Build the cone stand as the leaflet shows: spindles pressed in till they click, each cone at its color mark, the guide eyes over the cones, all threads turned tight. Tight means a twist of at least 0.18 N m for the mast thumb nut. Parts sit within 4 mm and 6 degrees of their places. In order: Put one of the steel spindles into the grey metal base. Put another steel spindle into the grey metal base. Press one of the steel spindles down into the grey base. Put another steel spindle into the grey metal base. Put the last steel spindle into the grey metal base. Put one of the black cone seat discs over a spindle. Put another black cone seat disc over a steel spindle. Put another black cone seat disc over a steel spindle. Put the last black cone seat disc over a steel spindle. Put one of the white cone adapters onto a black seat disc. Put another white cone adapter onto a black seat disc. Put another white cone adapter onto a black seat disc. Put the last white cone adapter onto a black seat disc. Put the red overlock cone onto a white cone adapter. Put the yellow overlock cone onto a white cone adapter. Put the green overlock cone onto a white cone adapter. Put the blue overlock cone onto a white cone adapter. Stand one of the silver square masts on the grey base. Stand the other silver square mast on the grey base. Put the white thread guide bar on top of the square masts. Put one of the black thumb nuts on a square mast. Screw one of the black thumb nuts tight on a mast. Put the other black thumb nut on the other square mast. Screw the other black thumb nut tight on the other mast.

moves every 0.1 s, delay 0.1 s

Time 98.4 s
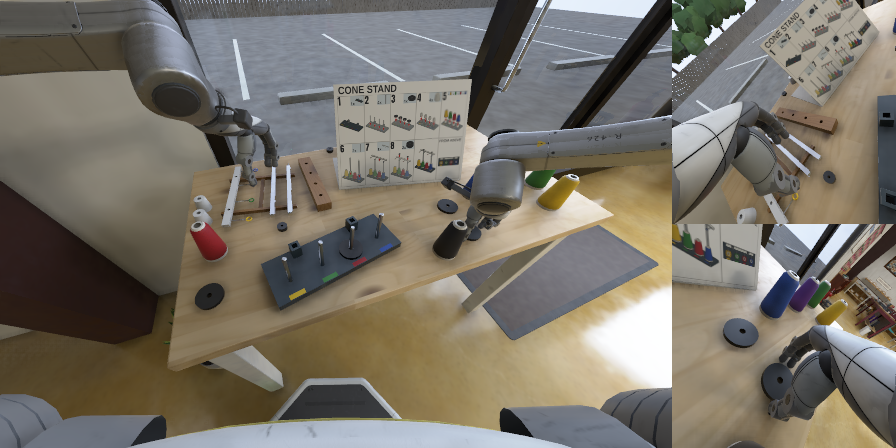C548 R595612345501600500580499560062t512511634i526590636m507590635r489543572e638519289 L463570352500600500473500404060t512488634i526411636m507411635r489457571e376509293

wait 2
Rt501503500i500497500m500497500
Rt501505500i500496500m500495500
hold
Ri500495500m500495500
Ri500495500m500495500
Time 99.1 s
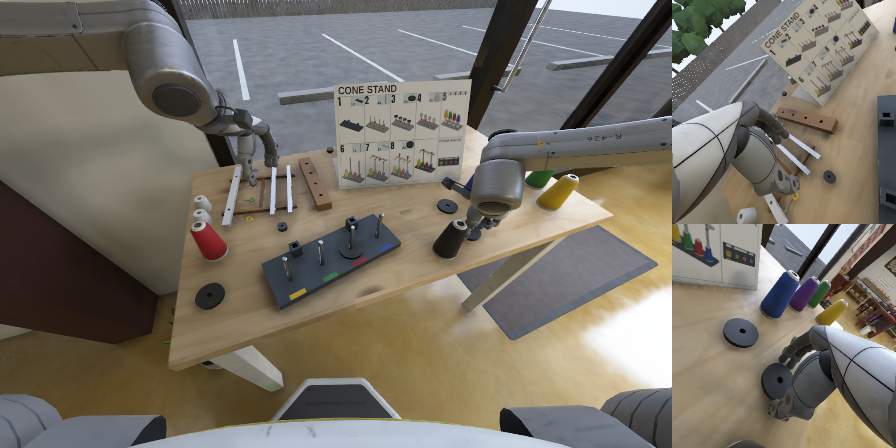C548 R595613345500600500580500560060t512512634i526589636m507587635r489543572e638519289 L463570352500600500473500404060t512488634i526411636m507411635r489457571e376509293

Ri500495500m500495500
Rt500500499i499495500m500495500
Ri499494500m499500500
Rm500501500
Rt500501501i500494500
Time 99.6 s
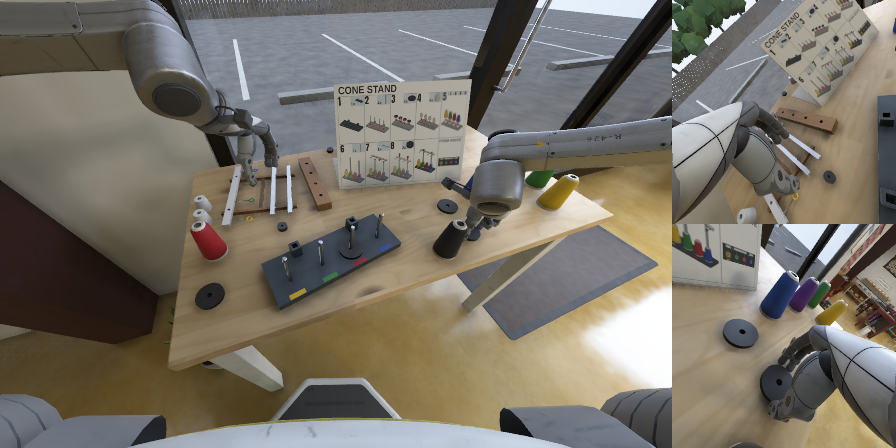C548 R595613345501600501580499560055t512511633i526585636m506582635r489543572e638519289 L463570352500600500473500404060t512488634i526411636m507411635r489457571e376509293

hold
Ri500494500
Rt500503500i500498499m500499500
Rt500507499i499496499m500497499r500500498
Rt500507499r500500497
Rt500507500r500500497
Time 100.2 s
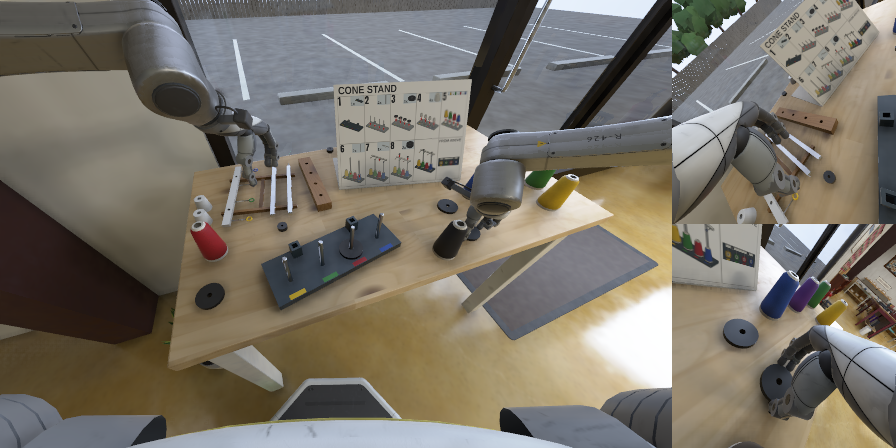C548 R595613345500600500580499560053t512513634i526582635m507582635r489543571e638519289 L463570352500600500473500404060t512488634i526411636m507411635r489457571e376509293

Rt500507500r500500497
hold
Rt500506500i500495500r500500497
hold
hold
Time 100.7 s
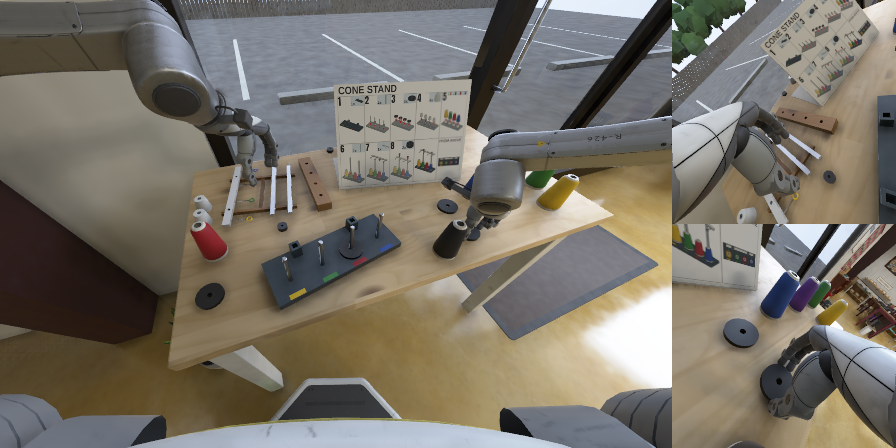C548 R595613345500600500580499560052t513514634i526582636m507582635r489543566e638519289 L463570352500600500473500404060t512488634i526411636m507411635r489457571e376509293

R500493499t500507499r500501498
R500483499500498499500
R500469499500495499500 L500499499
R499459498500493500500
R497452497500492500500
